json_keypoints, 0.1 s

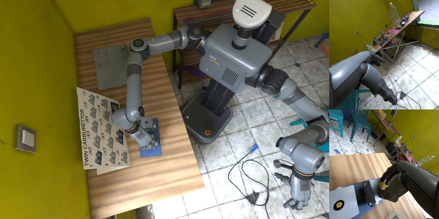R 627 -81 143, 0 -1 -100, 5 100 -1, 23, tips 16 25 124, 25 65 124, 6 63 125, -13 40 67. L 423 508 239, 1 0 -100, -64 -77 0, 96, tips 17 13 122, 29 -106 123, 6 -107 125, -18 -107 121. Base. Camera 710 148 1064, -27 -28 -92, -65 76 -3
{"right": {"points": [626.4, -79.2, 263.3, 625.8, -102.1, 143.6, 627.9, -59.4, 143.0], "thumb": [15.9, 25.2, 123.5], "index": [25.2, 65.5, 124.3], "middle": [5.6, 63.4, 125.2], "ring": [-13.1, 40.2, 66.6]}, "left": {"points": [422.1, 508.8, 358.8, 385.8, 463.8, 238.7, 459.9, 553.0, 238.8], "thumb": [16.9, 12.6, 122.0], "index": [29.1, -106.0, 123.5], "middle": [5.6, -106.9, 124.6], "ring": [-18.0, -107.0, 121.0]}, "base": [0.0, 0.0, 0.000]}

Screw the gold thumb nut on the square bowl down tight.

{"right": {"points": [628.6, -81.9, 266.1, 623.3, -93.0, 146.1, 634.5, -70.0, 146.2], "thumb": [17.9, 44.2, 119.5], "index": [24.2, 57.5, 123.3], "middle": [5.6, 57.4, 122.2], "ring": [-13.1, 40.2, 63.6]}, "left": {"points": [422.6, 509.4, 358.7, 386.3, 464.3, 238.7, 460.3, 553.6, 238.8]}, "base": [-0.1, 0.0, 0.000]}
